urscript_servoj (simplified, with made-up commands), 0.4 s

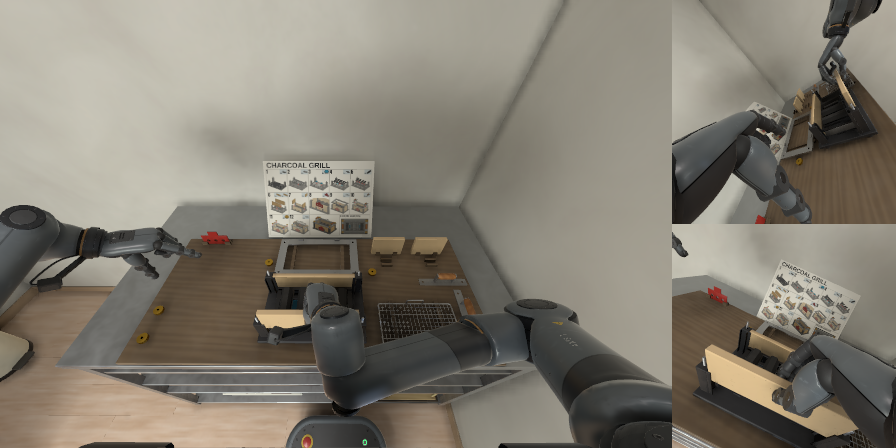R joints 41 36 -86 135 0 -92 109, 357 65 168, 3 27 -96, 100 -2 3, 8, tips 17 33 123, 24 57 124, 6 58 124, -14 43 56. L joints -11 64 20 103 117 -77 -65, 458 403 230, 14 -29 -95, -40 86 -32, 71, tips 17 13 122, 29 -105 124, 6 -44 75, -13 -40 66. Torso joints 777. Base. Head 0 45. Camera 132 1 694, 71 0 -71, 0 -100 0
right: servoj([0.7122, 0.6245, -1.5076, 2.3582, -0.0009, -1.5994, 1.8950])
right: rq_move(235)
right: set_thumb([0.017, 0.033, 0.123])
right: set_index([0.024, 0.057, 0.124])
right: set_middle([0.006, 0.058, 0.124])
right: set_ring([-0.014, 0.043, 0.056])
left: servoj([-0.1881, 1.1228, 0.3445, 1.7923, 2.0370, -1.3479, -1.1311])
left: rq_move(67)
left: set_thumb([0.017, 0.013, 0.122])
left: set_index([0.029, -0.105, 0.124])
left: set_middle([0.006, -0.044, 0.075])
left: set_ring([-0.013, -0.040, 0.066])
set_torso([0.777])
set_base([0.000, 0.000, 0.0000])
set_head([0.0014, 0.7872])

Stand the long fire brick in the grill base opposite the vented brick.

right: servoj([0.6809, 0.6266, -1.5809, 2.2582, -0.0795, -1.4978, 1.9424])
right: rq_move(255)
right: set_thumb([0.023, 0.065, 0.108])
right: set_index([0.022, 0.035, 0.114])
right: set_middle([0.006, 0.043, 0.116])
right: set_ring([-0.013, 0.042, 0.057])
left: servoj([-0.1893, 1.1216, 0.3440, 1.7924, 2.0363, -1.3472, -1.1329])
left: rq_move(68)
left: set_thumb([0.017, 0.012, 0.122])
left: set_middle([0.006, -0.044, 0.074])
set_torso([0.778])
set_base([0.000, 0.000, -0.0002])
set_head([0.0017, 0.7890])
